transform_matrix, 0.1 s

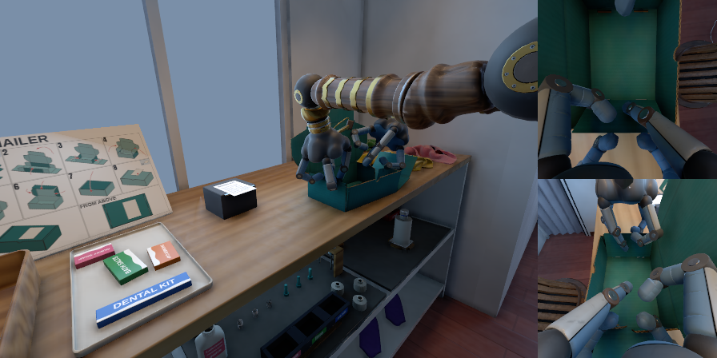R 606 -47 101, 2 81 -59, 70 -43 -57, 14, tips 0 0 179, 34 0 132, 0 34 131, -34 0 132. L 604 104 58, 0 -32 -95, -72 -66 22, 15, tips 0 1 179, 34 0 132, 0 -34 132, -35 0 132. Base. Camera 117 631 305, 81 -50 -30, -54 -84 -6
right matrix: 0.709 0.705 0.016 0.606 0.406 -0.426 0.808 -0.047 0.577 -0.567 -0.588 0.101; gripper: 0.014; thumb: 0.000 0.000 0.179; index: 0.034 0.000 0.132; middle: 0.000 0.034 0.131; ring: -0.034 0.000 0.132
left matrix: 0.697 -0.717 -0.003 0.604 -0.681 -0.660 -0.318 0.104 0.227 0.224 -0.948 0.058; gripper: 0.015; thumb: 0.000 0.001 0.179; index: 0.034 0.000 0.132; middle: 0.000 -0.034 0.132; ring: -0.035 0.000 0.132
base: 0.000 0.000 0.000

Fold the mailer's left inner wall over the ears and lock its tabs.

right matrix: 0.712 0.703 0.010 0.604 0.391 -0.408 0.825 -0.046 0.584 -0.583 -0.565 0.094; gripper: 0.017; middle: -0.002 0.037 0.134; ring: -0.038 0.002 0.134
left matrix: 0.697 -0.717 -0.004 0.604 -0.709 -0.688 -0.157 0.109 0.110 0.112 -0.988 0.051; gripper: 0.014; thumb: 0.000 0.000 0.178; middle: 0.000 -0.035 0.132; ring: -0.034 0.001 0.132
